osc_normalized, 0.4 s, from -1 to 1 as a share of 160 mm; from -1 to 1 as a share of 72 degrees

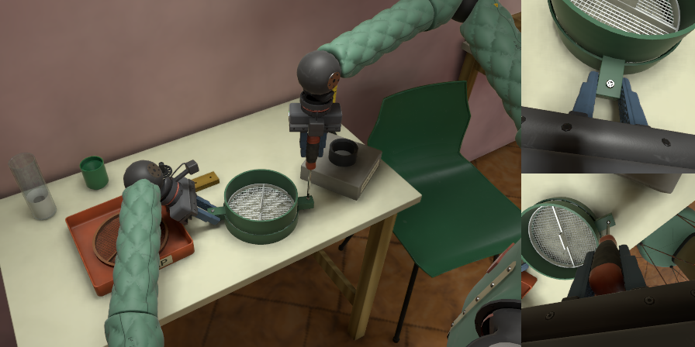R 604 -102 201, 0 0 -100, -81 -58 0, 29. L 774 69 26, -50 -50 -71, -71 70 0, 26. Camera 190 665 940, 43 -59 -68, -81 -59 -1

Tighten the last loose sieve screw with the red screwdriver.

[-0.007, -0.002, 0.000, 0.001, 0.000, 0.642, 1.00, 0.000, 0.000, 0.000, 0.000, 0.000, 0.000, 1.00]
